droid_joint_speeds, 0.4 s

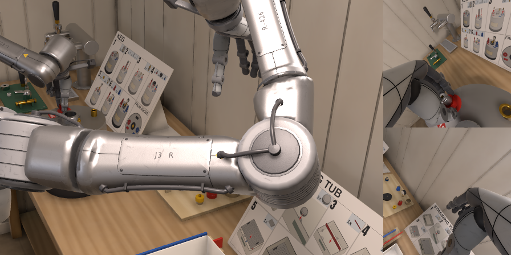R joints 59 86 -15 114 -94 97 -139, 499 -332 538, 0 0 -100, 100 0 0, 104, tips 9 -10 133, 25 112 135, 7 113 135, -11 113 131. L joints 70 65 -85 120 51 -97 133, 617 327 224, 0 0 -100, -51 -86 0, 22, tips 15 -30 134, 26 -68 136, 7 -67 136, -11 -43 71. Torso joints 781. Base. Camera -355 -888 980, 70 53 -48, 62 -79 3

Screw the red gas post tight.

[0.06, -0.01, -0.01, -0.03, 0.01, 0.04, -0.01, 0.00, 0.000, 0.000, 0.000, 0.000, 0.000, 0.000, 0.000, 0.000, 0.000, 0.000, 0.000, 0.000, -0.05, 0.44, -0.16, 0.20, -0.52, 1.10, -1.26, 0.97, 0.003, -0.046, -0.013, -0.003, 0.024, -0.007, -0.002, 0.009, -0.008, 0.000, 0.001, -0.009, -0.017, 0.000, 0.000, 0.000]
